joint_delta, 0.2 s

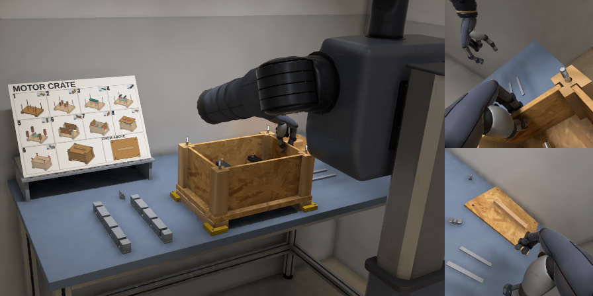R joints 36 58 -33 85 55 -59 15, 602 -439 201, 0 0 -100, 100 -1 0, 63, tips 15 8 124, 24 85 125, 6 85 125, -10 40 66, -21 39 59. L joints 68 1 -82 59 91 -52 -39, 544 -156 169, 0 -4 -100, -4 100 -4, 5, tips 14 -37 125, 21 -56 126, 4 -57 127, -10 -40 66, -22 -39 60. Torso joints 777. Base. Camera -695 807 737, 81 -47 -35, -49 -87 4

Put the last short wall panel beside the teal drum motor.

R501499500499500499499501t500500500i500501500m500499500r500500499l500500500 L499500499498500500499495t500490497i500505498m500504498r500500500l500500500 B500500500
